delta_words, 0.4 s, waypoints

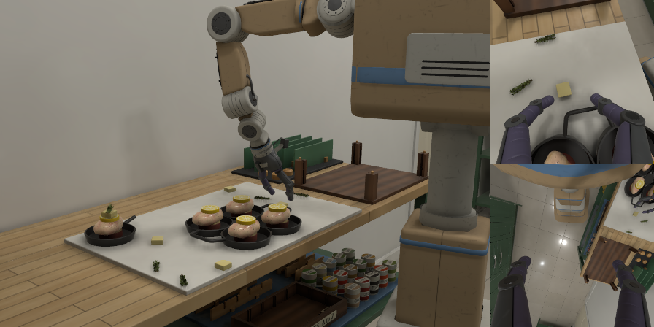R 565 8 1549, 0 100 0, -90 0 43, 126, tips 0 -74 146, 0 74 147. L 101 481 1598, 35 89 30, 65 0 -76, 57, tips 0 37 146, 0 -37 146. Base. Camera 544, 0 24 97, 100 0 0

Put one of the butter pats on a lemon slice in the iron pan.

R right 0 tipaway 0 L right 4 down 23 away 26 ccw 12 open 1t500500500i500499500 B500500500
